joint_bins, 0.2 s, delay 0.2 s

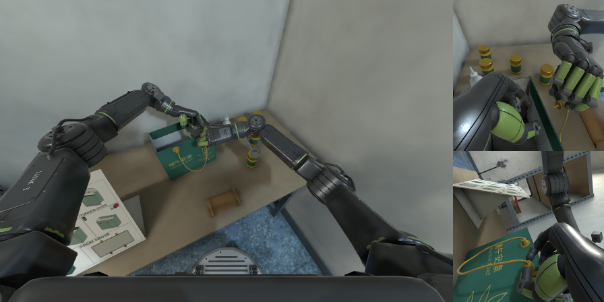R joints 52 15 -53 71 118 -61 -105, 502 95 963, 21 70 -68, -52 67 53, 5, tips 17 30 106, 19 54 108, 6 44 65, -10 42 57, -21 41 53. L joints 79 27 -83 44 132 -80 -36, 558 124 973, -53 -31 -79, -52 85 1, 14, tips 16 -26 124, 15 -68 125, 6 -44 74, -10 -40 66, -21 -39 59. Torso joints 447. Base. Head 0 50. Camera 102 1 1412, 64 0 -77, 0 -100 0

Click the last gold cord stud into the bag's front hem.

131 123 128 120 128 126 127 5 128 128 128 128 128 128 128 128 128 128 128 128 128 128 128 127 131 128 134 127 131 130 39 128 128 128 128 128 128 128 128 128 128 128 128 128 128 128 128 128 128 128 128 128
